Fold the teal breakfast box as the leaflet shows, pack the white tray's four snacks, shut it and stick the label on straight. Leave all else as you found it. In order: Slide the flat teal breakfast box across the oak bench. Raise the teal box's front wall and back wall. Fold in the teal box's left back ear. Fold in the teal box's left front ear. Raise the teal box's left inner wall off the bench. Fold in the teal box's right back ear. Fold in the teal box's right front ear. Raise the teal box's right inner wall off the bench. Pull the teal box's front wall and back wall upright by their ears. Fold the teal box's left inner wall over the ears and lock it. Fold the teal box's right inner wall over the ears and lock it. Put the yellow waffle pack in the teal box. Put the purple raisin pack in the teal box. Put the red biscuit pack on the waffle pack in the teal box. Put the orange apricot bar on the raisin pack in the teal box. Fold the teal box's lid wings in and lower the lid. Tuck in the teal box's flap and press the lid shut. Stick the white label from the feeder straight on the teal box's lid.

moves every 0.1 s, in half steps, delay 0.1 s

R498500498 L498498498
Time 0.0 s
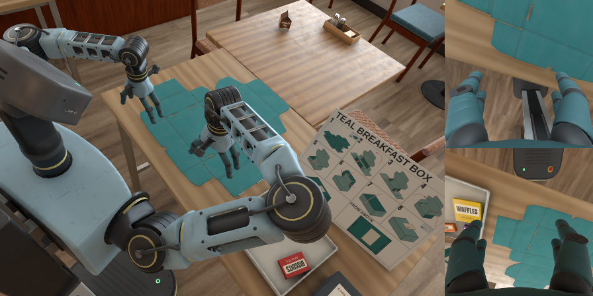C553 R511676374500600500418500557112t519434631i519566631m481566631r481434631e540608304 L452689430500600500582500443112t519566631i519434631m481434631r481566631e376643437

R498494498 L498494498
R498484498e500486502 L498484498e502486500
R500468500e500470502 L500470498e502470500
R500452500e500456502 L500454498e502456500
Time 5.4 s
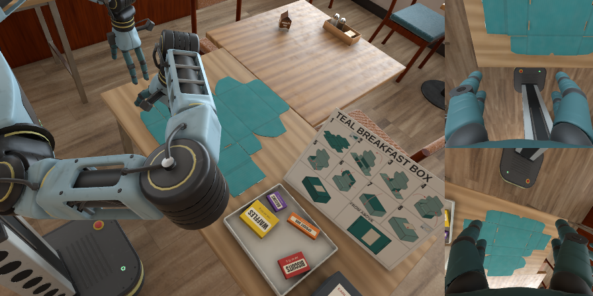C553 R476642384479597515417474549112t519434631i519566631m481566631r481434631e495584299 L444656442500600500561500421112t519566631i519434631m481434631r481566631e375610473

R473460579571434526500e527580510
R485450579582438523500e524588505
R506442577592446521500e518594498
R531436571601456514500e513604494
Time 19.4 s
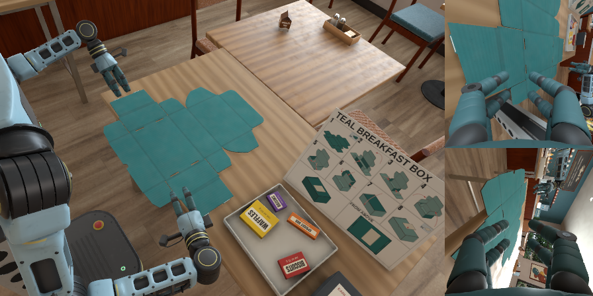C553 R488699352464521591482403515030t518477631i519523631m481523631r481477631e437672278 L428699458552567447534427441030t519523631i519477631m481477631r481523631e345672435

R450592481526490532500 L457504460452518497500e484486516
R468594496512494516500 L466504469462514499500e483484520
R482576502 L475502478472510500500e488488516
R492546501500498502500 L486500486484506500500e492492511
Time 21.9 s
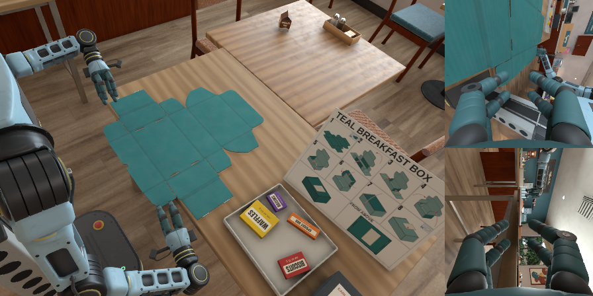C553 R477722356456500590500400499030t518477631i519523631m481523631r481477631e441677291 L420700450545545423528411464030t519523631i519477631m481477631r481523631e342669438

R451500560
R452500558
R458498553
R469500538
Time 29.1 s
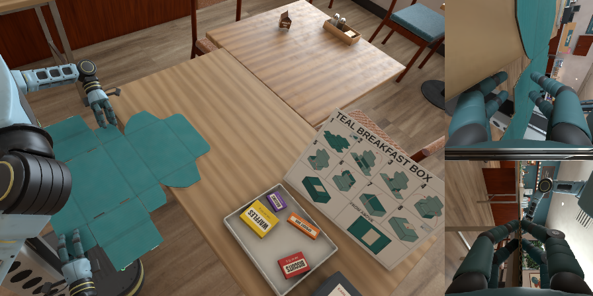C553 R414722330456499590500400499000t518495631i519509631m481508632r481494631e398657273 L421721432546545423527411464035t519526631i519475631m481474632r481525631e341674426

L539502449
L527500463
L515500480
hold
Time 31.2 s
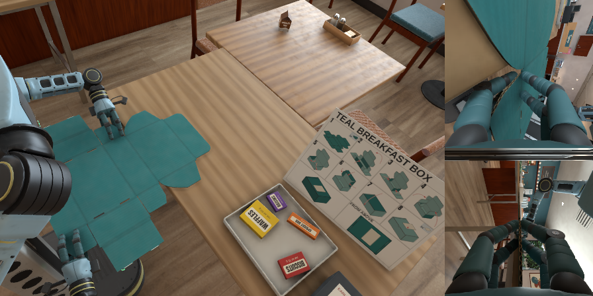C553 R414722330456499590500400499000t518495631i519508630m481507631r481494631e399657273 L427721424546545423527411464003t519511631i519492632m481474632r481508632e342676423

Lt500493498i500508496m500510497r500492496
Lt500488495i500516491m500519494r500484491
Lt500485492i500522487m500523491r500478487
Li500522487m500515495r500481489
Li500523487m500505499
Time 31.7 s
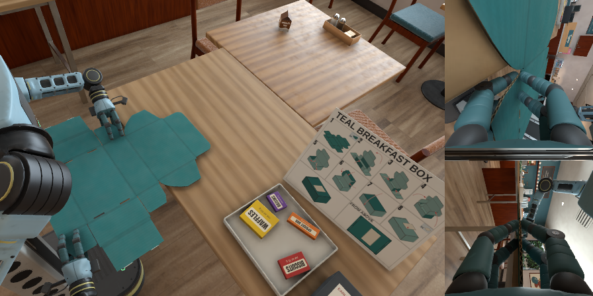C553 R414722330456499590500400499000t518495631i519508630m481507631r481494631e398657273 L427721424546545423528411464000t519507630i519493631m481487628r481504629e342676423

Lt500488494r500484491
Li500522487
Li500521487r500485491
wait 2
R500498498498500502500
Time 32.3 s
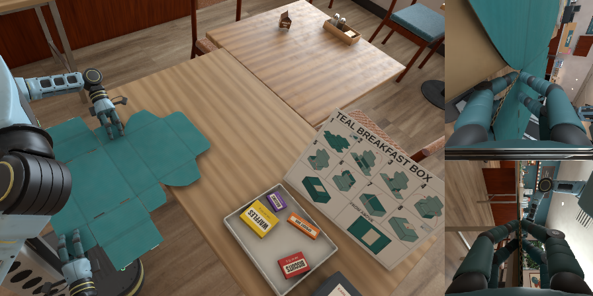C553 R414722330456499590500400499000t518495631i519508630m481507631r481494631e398657273 L427721424546545423528411465000t518507629i519493631m481487628r481503629e342676423

R500490498495500505500 L500494500502500498500
R500480498490500513500 L498484500505500495500
R502464500481500524500 L498470500510500487500
R502448500473500537500 L498460500513500480500
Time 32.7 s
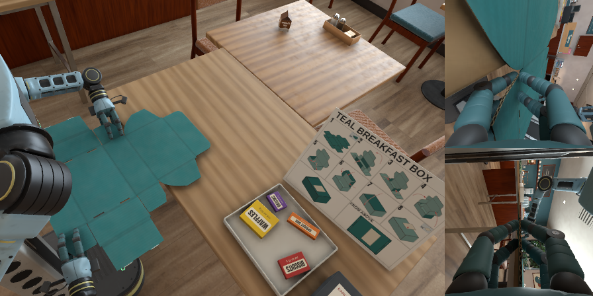C553 R414719330456502590506400505000t518495631i519508630m481507631r481494631e397654272 L427719424547545424526411463000t518506629i519492631m481487628r481503629e341675422

R506436503463500549500 L496452499518502472500
R509430505455500561500e468448484 L494448497523502467500
R516430512446502569500e454464514 L495450495525502461500
R522436517441502577500e453482534 L493454493528502455500
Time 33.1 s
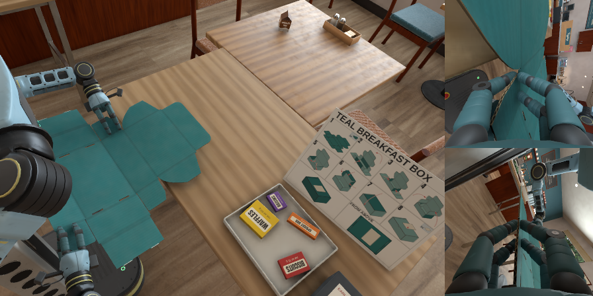C553 R415709331454508589532409525000t518494631i519507630m481508632r481495631e393648268 L426711424553545429513412454000t518504628i519490631m481488628r481503629e337674420

R531448524436502584500i500482490e476500525 L493464493531502450500t500492496i500525486
R538460531434502588500e508512503 L493470493533502448500r500485492
R551470539431502590500e536530489 L499474496536504446500
R560478547431502590500 L503476496536506444500
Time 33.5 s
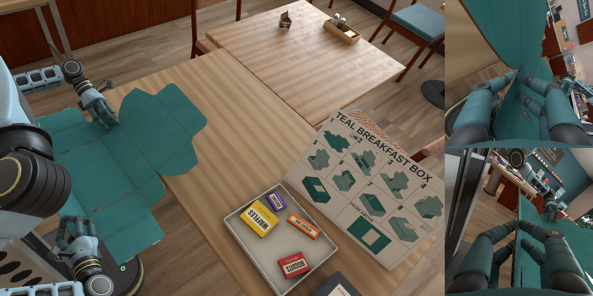C553 R420701335448517584567448553000t518493631i519506630m481508632r481495631e389646272 L425705423565541436489422438000t519503628i519490631m481487628r481503629e330673414

R569488554432502588500 L508478501538506441500
R573496558434502584500 L511482506536510440500
R577504559439502576500 L517486510533518438500
R575508559444502571500 L520488513529530437500i500526485r500486492
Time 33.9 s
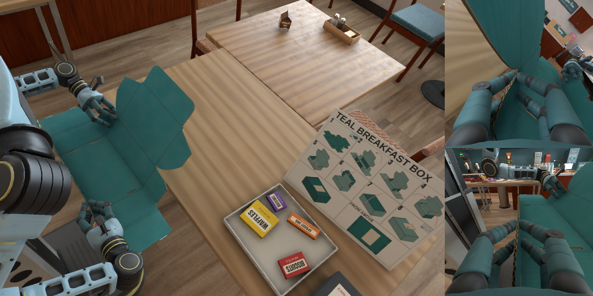C553 R431699343438520576578509562000t518494631i519507630m481508632r481495631e401656270 L427701424575531441463445425000t519503628i519490631m481487628r481503629e328672408

R575512557451502562500 L524492517529536437500
R571512556457502553500 L528492520528540441500
R566512551469502538500 L531494522530538445500
R560508547478502525500 L533496525531536452500
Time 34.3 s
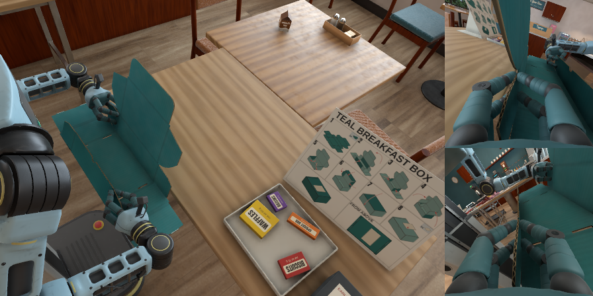C553 R444701353431517571567552553000t518494631i519507630m481508632r481495631e419667274 L431699427569515430433476429000t519504628i519490631m481487628r481503629e336676413

R557504542488502515500i500483491 L535498525532536454500
R553500540493502505500e545526538 L535498525534536458500t500492496i500526485m500503499r500486493
R549498537500502498500 L533500523536538458500
R544496534505502491500 L531502522540538459500
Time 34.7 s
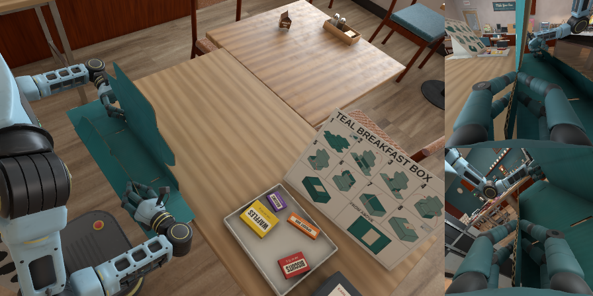C553 R454702360430516570563561549000t518494631i519507630m481508632r481495631e430673280 L436699431556512418417508444000t518504629i519491631m481488628r481503629e349677424

R536492529515502480500 L528502520544540460500
R529490522522502471500 L526504518546538462500
R520488515529502464500 L522504515545536466500e544476550
R515488510534502458500 L520506513545532468500e534474547
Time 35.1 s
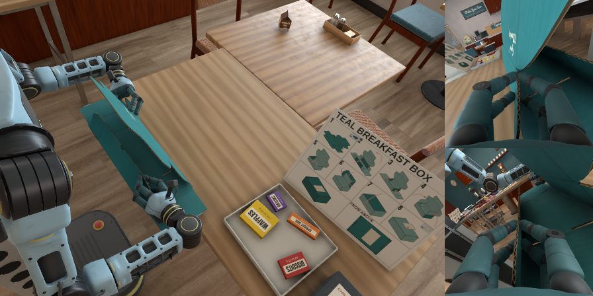C553 R460701365433518572570548553000t518494631i519507630m481508632r481495631e434675285 L441700435541522411413538470000t518505629i519491630m481488628r481503629e360675434

R505488505537502453500 L516506512540528473500e525478540
R498490498539502449500 L515506510535524477500i500526484m500502500r500487492e521484527
R491494493542502447500 L509506507528516484500e514490516
R484496488541500449500 L505502505520512489500
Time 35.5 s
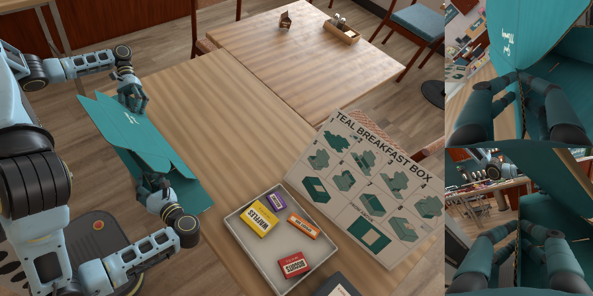C553 R461699366440521577580509560000t518494631i519507630m481508631r481495631e430675284 L445702437530538412418557496000t518505629i519492630m481488628r481503629e366671441

R482500485538500455500 L502500502511506493500
R480502483534500458500
R482504485527500467500 L500500500496498501500
R485506488522500475500 L502500502487492506500
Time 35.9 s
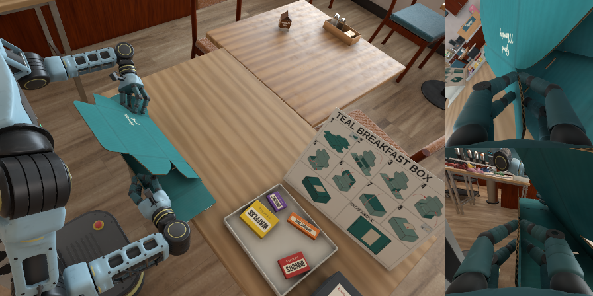C553 R459699364445520581578479559000t518494631i519508630m481508631r481495631e424674283 L445702437529541413419559501000t518505629i519492630m481488629r481503629e366670442

R489508490514498484500 L505500507476484515500
R493510493512498489500 L511500512465476521500
R495512493507500493500 L514500514454468530500
R497514495507500493500 L518502517447460537500
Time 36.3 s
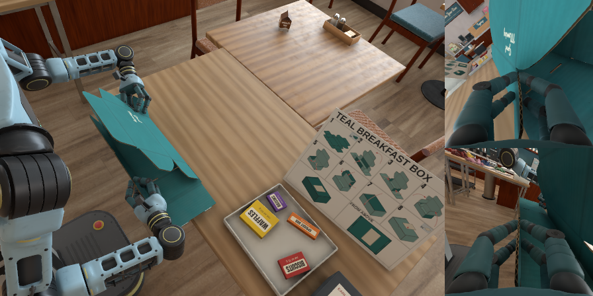C553 R457701363447519582575466557000t518494631i519508630m481508631r481495631e421673282 L446702438534530411415549484000t518505629i519492630m481487629r481503629e368670441

R497516494505500495500 L520506519443452547500
R495518495505500495500 L522510519442446553500
R495520495505500497500 L524514519446444559500
R495520495505500497500 L523516521451444562500
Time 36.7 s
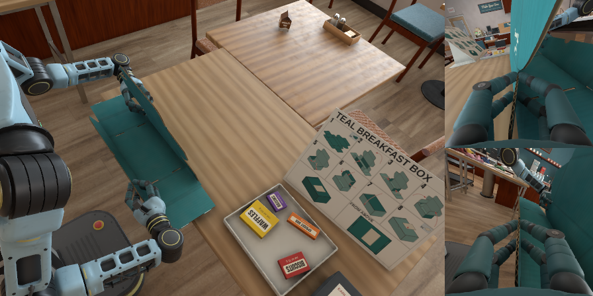C553 R457704363448519583574461555000t518494631i519508630m481508631r481495631e420673283 L451703441553513416415513448000t518505629i519492630m481487629r481503629e369672438

R497518495503498496500 L524518519457446565500
R499516496503498496500 L524520519463450564500t500490495r500488494
R499514496503500496500 L520520517470456558500
R499512496 L516518514477464551500
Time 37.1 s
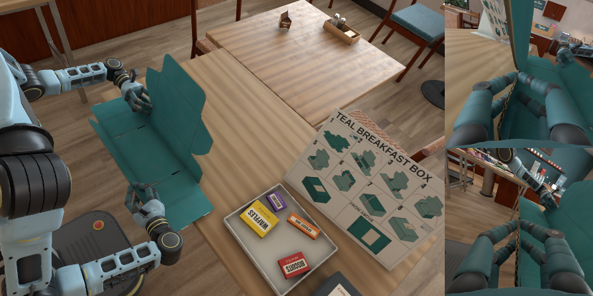C553 R456707362448518583572458554000t518494631i519508630m481508631r481495631e420673283 L455706445571518432439468428000t518505629i519492630m481487629r481503629e363675433

R498510498500500498500 L511514510485472538500
L507510507492482527500
R498504498 L502508502496490516500
hold
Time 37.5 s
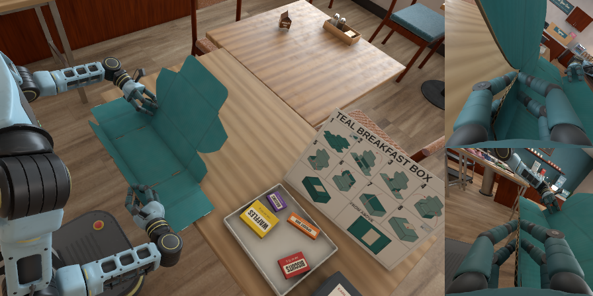C553 R456708362448518584572456554000t518494631i519508630m481508631r481495631e420673284 L458708447576528441460449424000t519505629i519491631m481487629r481503629e360676431

L498506500
hold
hold
hold
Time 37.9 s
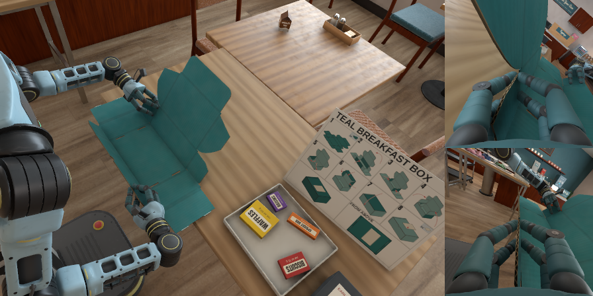C553 R456709362448518584572456554000t518494631i519508630m481508632r481495631e420673284 L458709447576529442462447424000t519505629i519491631m481487629r481503629e360676431

R498498498500500500500t500511495i500487494m500482492r500515492 Lt500493497i500519489m500502499r500491495
Rt500503499i500496499m500495498r500505498 Lt500498499i500506498m500501500r500497499
Rt500499500i500501500m500501500r500499500 Lt500501500i500499500m500499500r500501500
Rt500497500i500503500m500503500r500497500 Lt500504500i500497500m500496500r500503500
Rt500494499i500505499m500505499r500494499 Lt500507500i500495499m500494500r500507500
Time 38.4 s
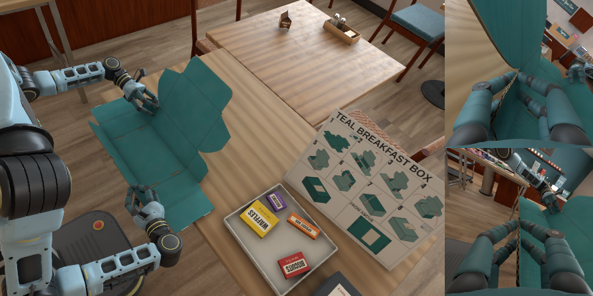C553 R456709362448518584572456554000t518493632i519509631m481510632r481493631e420673284 L458709447576529442462447424001t519506629i519489631m481486629r481505630e360676431

Rt500482499i500518499m500516498r500482499 Lt500517501i500487499m500484501r500519500
Rt500484500i500514500m500513499r500484500 Lt500514502m500487502r500519501
Rt500490500i500509500m500509499r500488500 Li500492500m500490501r500513501
Rm500503500r500496500 Lr500505501
